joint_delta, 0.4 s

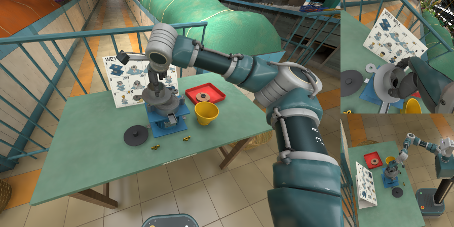R joints 95 27 -78 102 65 -86 63, 564 29 257, -1 1 -100, 98 19 -1, 63, tips 16 9 125, 25 86 125, 6 88 126, -10 43 56, -22 42 51. Torso joints 607. Base. Head -3 47. Camera 134 -7 567, 67 -4 -74, -6 -100 0

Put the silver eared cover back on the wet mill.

R486544508468508536413485t502530496i498484499m500484498r500500500l500500500 B500500500 E500500
